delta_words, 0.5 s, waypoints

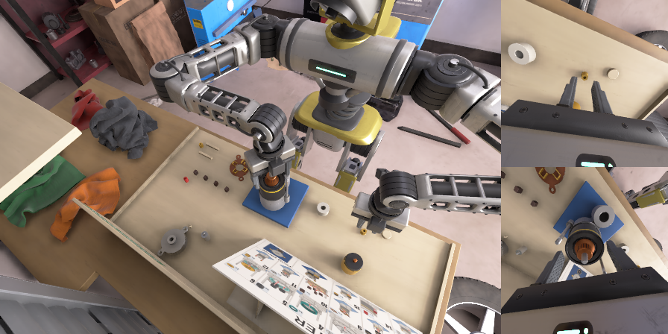R -8 581 344, 0 100 0, 91 0 41, 79. L 240 681 235, 0 100 0, 90 0 -43, 28. Base. Camera 1586, -9 83 54, 99 11 0

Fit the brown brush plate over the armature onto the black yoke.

R left 36 up 34 away 44 cw 17 L right 0
